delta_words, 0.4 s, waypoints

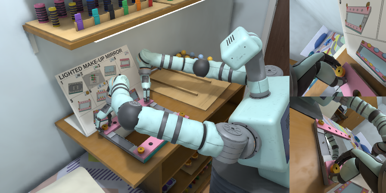R -20 705 1034, -1 100 -1, -8 -1 -100, 31, tips 13 17 104, 18 61 105, 4 61 105. L -208 707 821, 0 100 0, 70 0 71, 32, tips 12 -17 105, 18 -61 106, 3 -61 105. Base. Camera 754, -3 56 83, 100 5 0

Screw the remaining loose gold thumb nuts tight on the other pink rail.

R right 0 tipaway 1 ccw 3 close 1t500500500i500500500m500499500 L up 2 ccw 3 close 2t500498500i500502500m500501500 B501500500
